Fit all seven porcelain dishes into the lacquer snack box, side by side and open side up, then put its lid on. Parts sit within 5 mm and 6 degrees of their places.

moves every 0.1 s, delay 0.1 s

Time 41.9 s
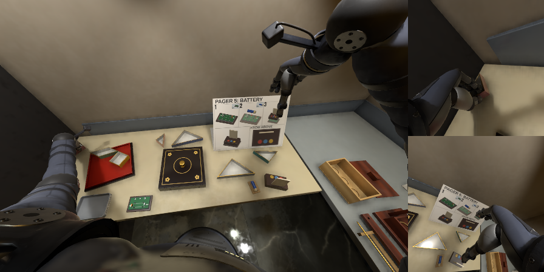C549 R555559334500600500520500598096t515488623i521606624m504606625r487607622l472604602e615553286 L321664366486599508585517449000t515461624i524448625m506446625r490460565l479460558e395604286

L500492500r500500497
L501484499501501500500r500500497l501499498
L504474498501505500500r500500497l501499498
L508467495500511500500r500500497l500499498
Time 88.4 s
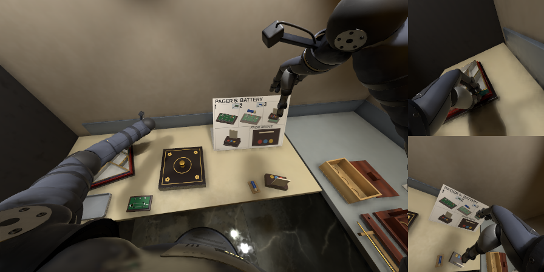C549 R555558334500600500520500598096t515488623i521606624m504606625r487607622l472604602e615553287 L393660369469595506588527538000t515458624i524444626m507444625r490457556l478458551e407598303

Lt500504500i499497499m500498499
Lt500504500i500496500m500496500
Lt500508500i500495500m500494500r500502504l500502504
Li500498500m500497500r500501503l500501503
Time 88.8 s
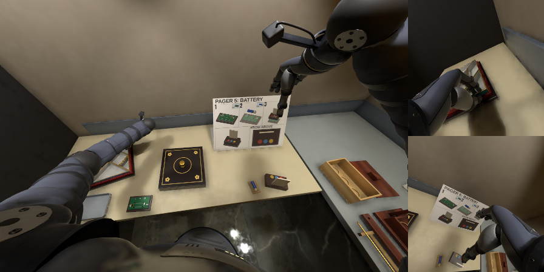C549 R555558334500600500520500598096t515488623i521606624m504606625r487607622l472604602e615552286 L394661369469595506589527538008t515463624i523440625m507440625r490457556l478458551e407598303

Lr500502506l501502505
L499492500r500500504l501501503
L500483499500501499500i501500500r500500504
L504476494500509498500r500500502l500500502
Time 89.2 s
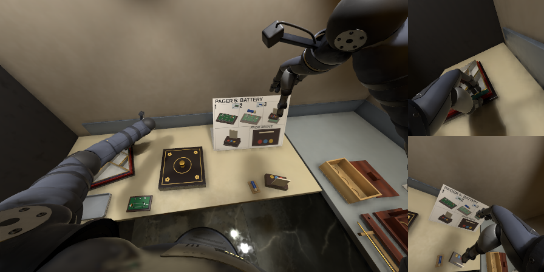C549 R555558334500600500520500598096t515488623i521606624m504606625r487607622l472604602e615552286 L394658369469595506589526538015t515468624i523438625m507438625r490459562l479461556e405597303

L509473486499520497500t500502500i500498500m500498500r500500502
L515476478498527496500t500510500i500489500m500489500r500500502l500500502
L522481473497531495500
L528487471496534495500r500501501l501500502e466476473
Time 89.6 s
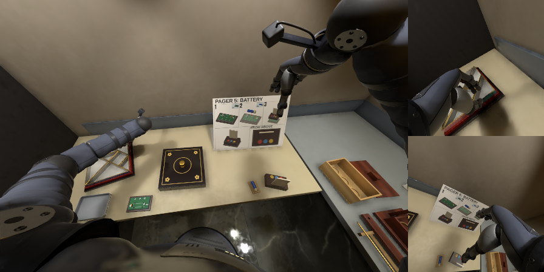C549 R555558334500600500520500598096t515488623i521606624m504606625r487607622l472604602e615553286 L399648362477596513597522507027t515474624i524432625m507432625r490459565l478461558e389590291

L532491470496534496500r500501501e471474476
L535493470495534496500
L538494471494533496500
L541495473494532497500
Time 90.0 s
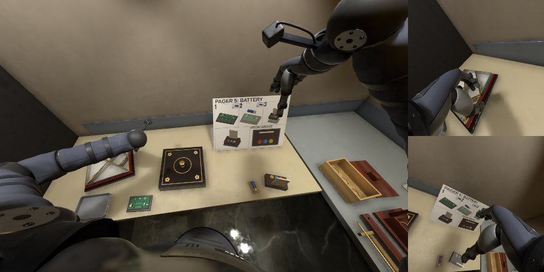C549 R555559334500600500520500598096t515488623i521606624m504606625r487607622l472604602e615553286 L414643349490598515589515456036t515478624i524427625m507427625r490460566l479461560e378581282

L543496476495531498500
L544497479495529498500
L545499481495527499500
L547499484496525499500
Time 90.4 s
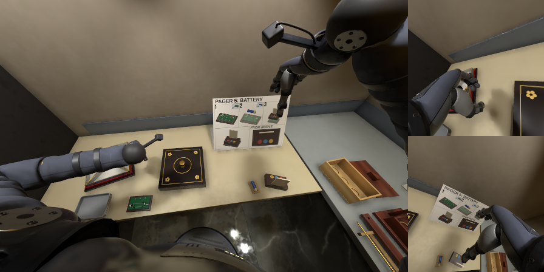C549 R555559334500600500520500598096t515488623i521606624m504606625r487607622l472604602e615553286 L434642338499600509560508420036t515478624i524427625m507427625r490460566l479461560e377580281

L548499487496524500500e512513513
L549499492496522500500
L549500496496519500500
L548503501497517501500
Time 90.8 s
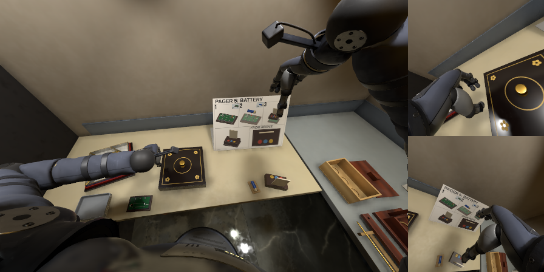C549 R555559334500600500520500598096t515488623i521606624m504606625r487607622l472604602e615553286 L455641333501600503528503404036t515478624i524427625m507427625r490460566l479461560e385588288

L547505507498514501500
L537507510498510500500
L522510511499506500500
L510509507500503500500e507502506
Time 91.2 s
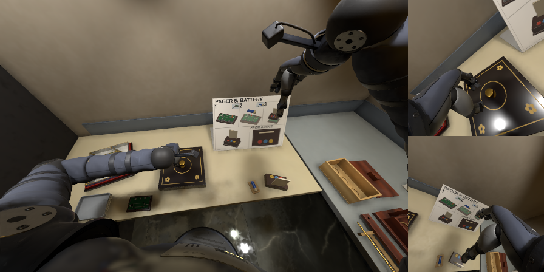C549 R555559334500600500520500598096t515488623i521606624m504606625r487607622l472604602e615553286 L473644336499600500509500400036t515478624i524427625m507427625r490460566l479461560e396597295

L503504502
hold
hold
L500501500
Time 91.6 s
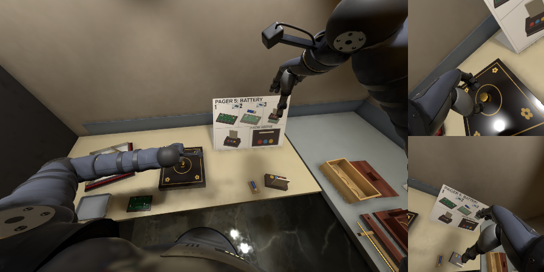C549 R555559334500600500520500598096t515488623i521606624m504606625r487607622l472604602e615553286 L475646337499600500508500400036t515478624i524427625m507427625r490460566l479461560e397597296

L500511500500500499500
L499521500
L499521500
L500516500t500497500i500503500m500504500
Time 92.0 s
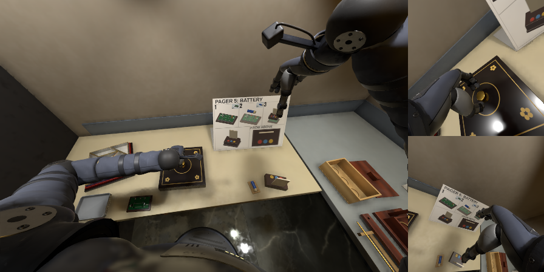C549 R555559334500600500520500598096t515488623i521606624m504606625r487607622l472604602e615553286 L475652337500600500508500400036t515478624i524427625m507427625r490460566l479461560e397598295

L500510500t500496500i500504500m500505500
L501506500i500504500m500505500
L500504500500499500500t500497500i500504500m500505500
Li500504500m500505500
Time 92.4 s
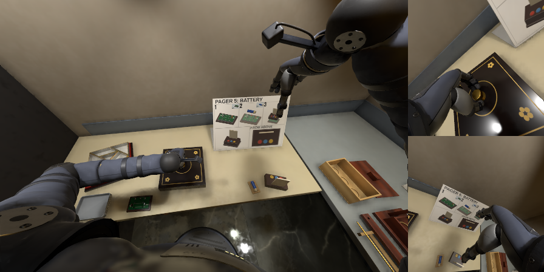C549 R555559334500600500520500598096t515488623i521606624m504606625r487607622l472604602e615553286 L475656337500600500508500400028t515475624i524432625m507433625r490460566l479461560e397600294

L500501500t500497500i500504500m500505500
Lt500502500i500504500m500505500
L500501500i500504500m500505500
Li500504500m499500500
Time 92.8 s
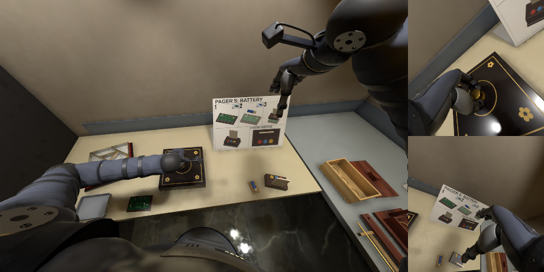C549 R555559334500600500520500598096t515488623i521606624m504606625r487607622l472604602e615553286 L475657337500600500508500400022t515475624i524437625m507439626r490460566l479461560e398600293

Li500505500m500499499
L500500499i499500500m500501499
Lt501492499i499503499m500506499r500500499l500500499
Lt501485497i499506498m500509498r500500497l500500497
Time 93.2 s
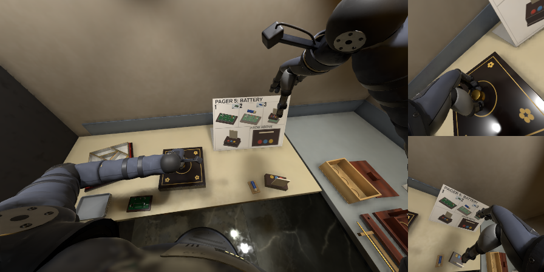C549 R555559334500600500520500598096t515488623i521606624m504606625r487607622l472604602e615553286 L475657337500600500508500400020t515475624i523439625m506440625r490460566l479461560e398600293

Lt502482495i499508497m499509496
Lr500500497l501500497
Lt502483495i498509497m499509496r500500497
Lr500500497l501499498
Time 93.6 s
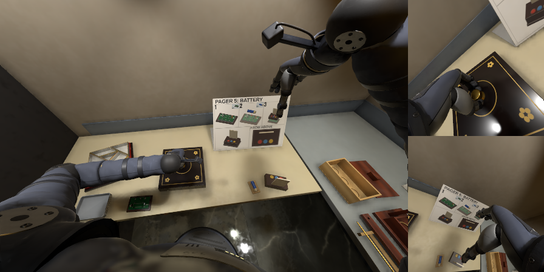C549 R555559334500600500520500598096t515488623i521606624m504606625r487607622l472604602e615553286 L475657337500600500508500400015t515472623i524441625m505443624r490460562l479461556e398600293

Lt501484496r500500497l500500498
Lt501488497i499506498m500506498l500500498
Lr500499497l500500498
Ll500499498
hold
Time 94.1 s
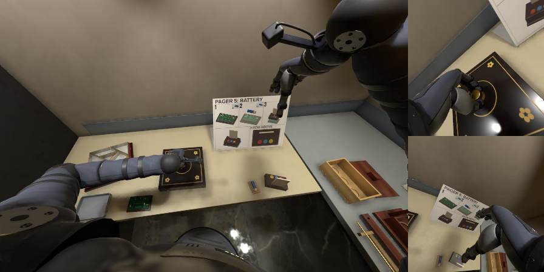C549 R555559334500600500520500598096t515488623i521606624m504606625r487607622l472604602e615553286 L475657337500600500508500400016t515472624i523441625m505443624r490459558l479460553e398600293

L500494500
L500486500r500499499l500499499
L498475500
L495464498t501486497i499507498l500499499e492485506
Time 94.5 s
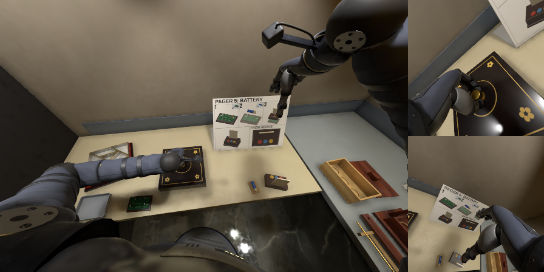C549 R555559334500600500520500598096t515488623i521606624m504606625r487607622l472604602e615553286 L475655337500600500508500400016t515472624i523441625m505443625r490459557l478459552e397600294

L483461497500499500500t501484496i499508497m500507497r499499499e483477502
L469464495500497500500t501482495i498509497m500508497
L459471494500497501500i498510497m500509496r500499499
L454477494500497501500
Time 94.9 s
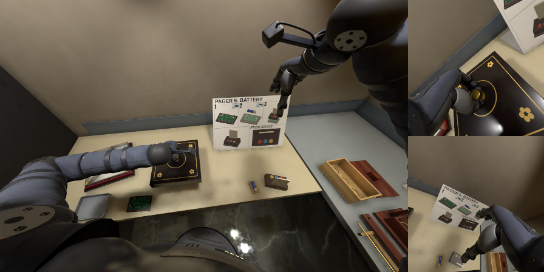C549 R555559334500600500520500598096t515488623i521606624m504606625r487607622l472604602e615552286 L465637336500600500511500401015t515472624i523440625m506443625r490458556l478458551e386586291

L451484495500497500500r500499500
L450488497500497501500
L450490498500497501500
L449492499500497501500
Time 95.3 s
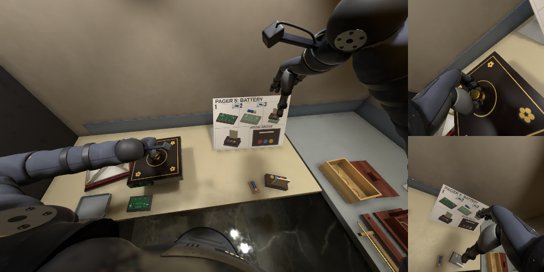C549 R555558334500600500520500598096t515488623i521606624m504606625r487607622l472604602e615553286 L446631334499600500515500401015t515472624i523441625m506443625r490457556l478458551e375572280

L448493500501497501500
L448494501500496501500
L449496502500496501500
L449497504500496501500
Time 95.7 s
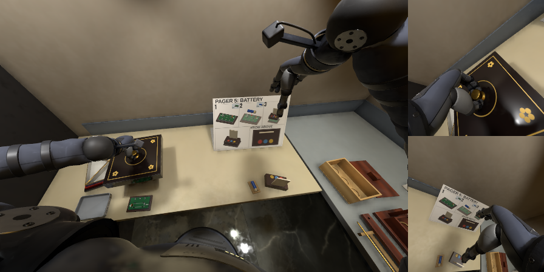C549 R555558334500600500520500598096t515488623i521606624m504606625r487607622l472604602e615553286 L423629334498600500520501402015t515472624i523441625m506443625r490457556l478458551e368550265

L448498506500496501500e500474479
L448499507501496501500
L449500508501496501500
L450502509500496501500
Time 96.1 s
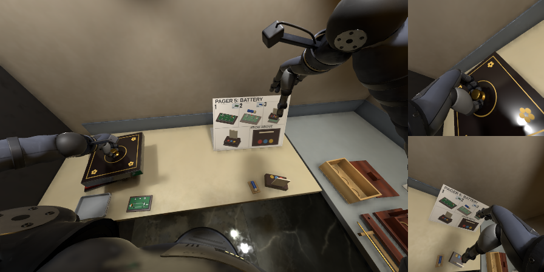C549 R555558334500600500520500598096t515488623i521606624m504606625r487607622l472604602e615553286 L397629337497600501526502404015t515472624i523441625m506443625r490457556l478458551e368536256

L451504512500496501500
L452507514500495501500
L459514515500495501500
L468521514501496502500
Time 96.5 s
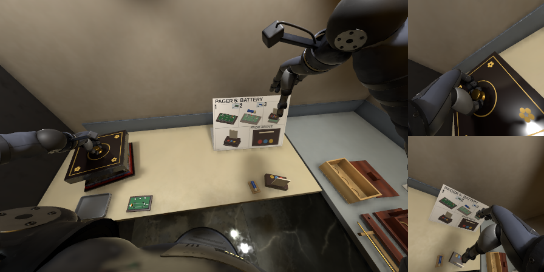C549 R555558334500600500520500598096t515488623i521606624m504606625r487607622l472604602e615552286 L375632343496600500533502406015t515472624i523441625m506443625r490457556l478458551e368537258

L480521510501497502500
L492518505500498501500
L499510501
hold
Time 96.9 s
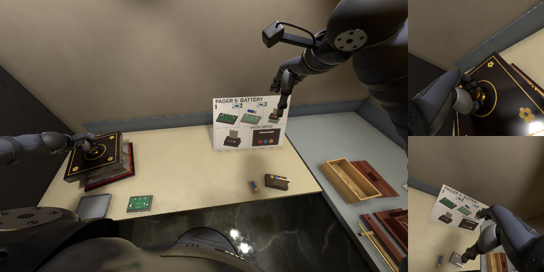C549 R555558334500600500520500598096t515488623i521606624m504606625r487607622l472604602e615552286 L368641347495600500537502407015t515472624i523441625m506443625r490457556l478458551e368544261

L501499500
L501499500
hold
L506500498
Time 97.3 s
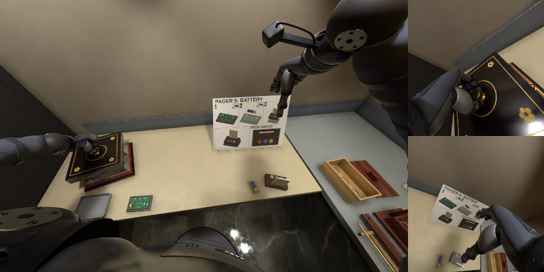C549 R555558334500600500520500598096t515488623i521606624m504606625r487607622l472604602e615552286 L367641347494600500537502407015t515472624i523441625m506443625r490457556l478458551e367544262

L515502495
L520504494500499500500
L521504494499499500500
L515507497
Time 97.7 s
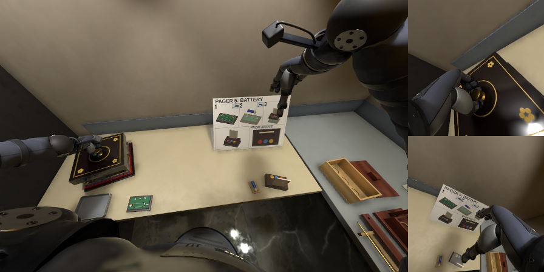C549 R555558334500600500520500598096t515488623i521606624m504606625r487607622l472604602e615552286 L374643345494600500537502407015t515472624i523441625m506443625r490457556l478458551e367545262

L507510500499500500500
L501512501498500500500
L500511501
L501508500
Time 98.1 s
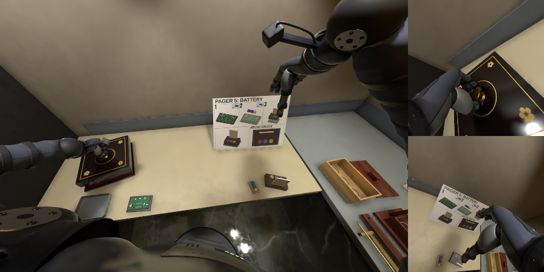C549 R555558334500600500520500598096t515488623i521606624m504606625r487607622l472604602e615552286 L377648345494600498537500407015t515472624i523441625m506443625r490457556l478458551e367549264

L501505499500500501500
L500502498
L499501497
L498500496
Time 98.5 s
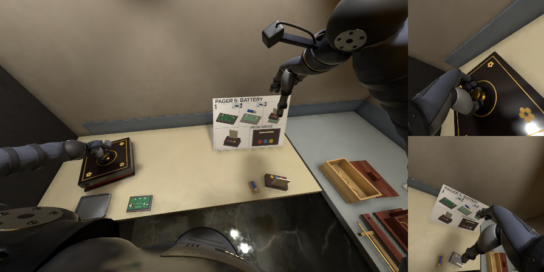C549 R555558334500600500520500598096t515488623i521606624m504606625r487607622l472604602e615552286 L376650345493600498537500407014t515472624i523441625m506443625r490457556l478458551e367550265

L498499496
L499500497501500499500
L500502497502500499500
L500503498502500499500
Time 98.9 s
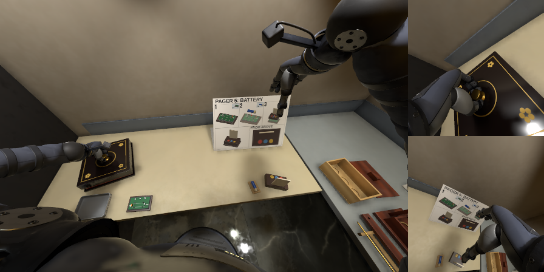C549 R555558334500600500520500598096t515488623i521606624m504606625r487607622l472604602e615552286 L376651343494600499537501407015t515472624i523441625m506443625r490457556l478458551e367549264

L500503498502500499500
L500503499
L501503500501500500500
L501503501
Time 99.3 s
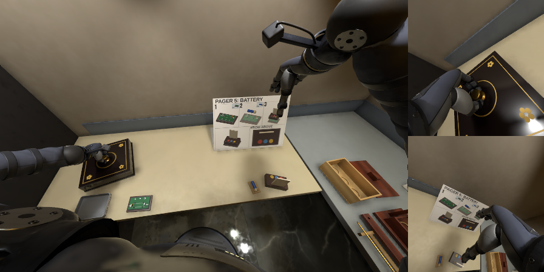C549 R555558334500600500520500598096t515488623i521606624m504606625r487607622l472604602e615552286 L376653343495600501537503407015t515472624i523441625m506443625r490457556l478458551e367550265

L501502501
L501501500
L501501500
hold
hold
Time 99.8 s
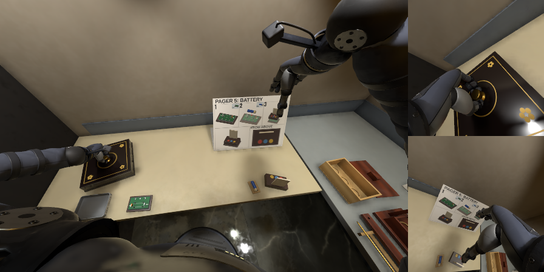C549 R555558334500600500520500598096t515488623i521606624m504606625r487607622l472604602e615553286 L376654343495600502537504407015t514472624i524441625m506443625r490457556l478458551e367551265

Lt501488497i499506498m500505498
Lt500497500i500501500m500501500
L501500500t500501500i500499500m500499500
L501498500t500503500i500498500m500498500
L500491500t500504500i500497500m500497500
L501481499t500505500i500493500m500493500r500501501l500500501
L507471492500500499500t501511500i500486499m500485499r500502503l500502504
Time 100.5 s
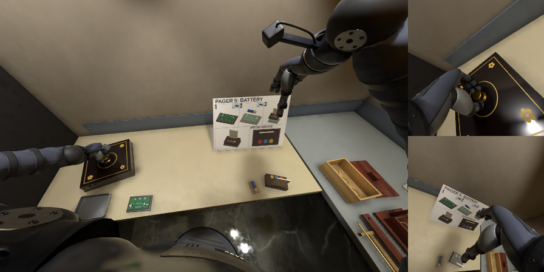C549 R555558334500600500520500598096t515488623i521606624m504606625r487607622l472604602e615552286 L376650343495600502537503407025t514477624i524436626m506438625r490457556l478458551e367548263

L514465484500500498500t501509500m500486500r500503504l500501503
L518463480500500498500t501503500i500493500r500501506l501502505
L521465478499500498500t500498500m500498500r500501505l500500503
L521467477498500498500t500497500r500501503l500500503
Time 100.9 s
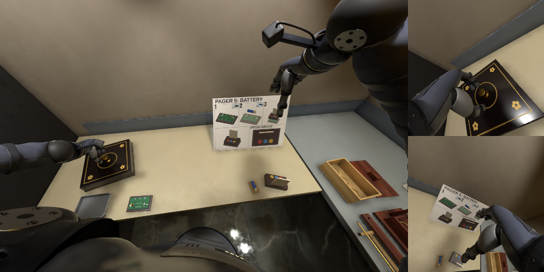C549 R555558334500600500520500598096t515488623i521606624m504606625r487607622l472604602e615553286 L384634335498600502538502407044t515483624i524424625m506424625r490460563l478460557e368534256

L520468478499500498500r500500502
L516475483499500498500r500500502
L511483488l501500501
L505492494
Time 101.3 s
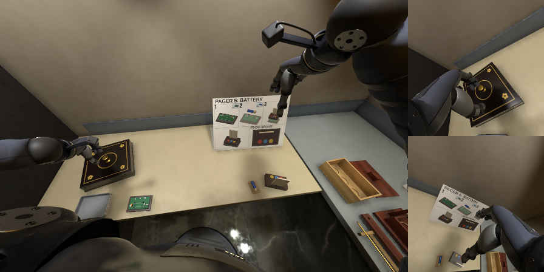C549 R555558334500600500520500598096t515488623i521606624m504606625r487607622l472604602e615553287 L390624328500600500538501407042t515482624i524424625m506425625r490460565l478460558e370526250

L501498499500500499500r500500501
Ll500501501
hold
hold
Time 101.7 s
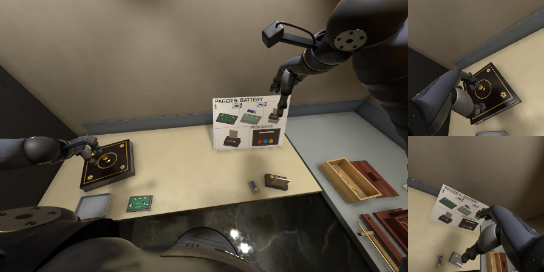C549 R555558334500600500520500598096t515488623i521606624m504606625r487607622l472604602e615552286 L391623327501600500538500407042t515482624i524424625m506425625r490460566l478461559e371523248

hold
hold
hold
hold
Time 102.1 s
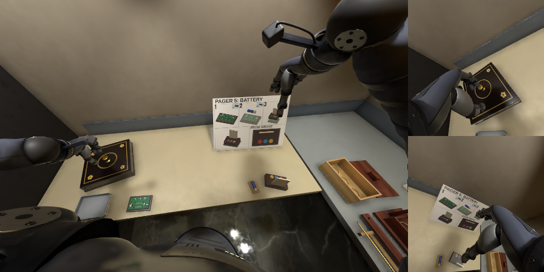C549 R555558334500600500520500598096t515488623i521606624m504606625r487607622l472604602e615552286 L391623327501600500538500407042t515482624i524424625m506425625r490460566l478461559e371523248

hold
hold
hold
L500500500
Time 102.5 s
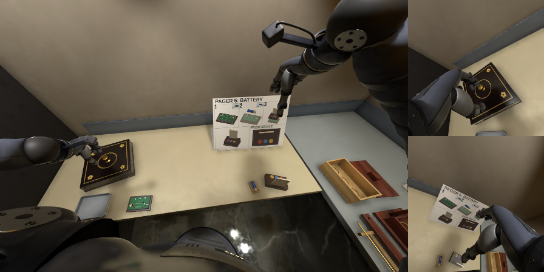C549 R555558334500600500520500598096t515488623i521606624m504606625r487607622l472604602e615552286 L391623327501600500538500407042t515482624i524424625m506425625r490460566l478461559e371523248

done
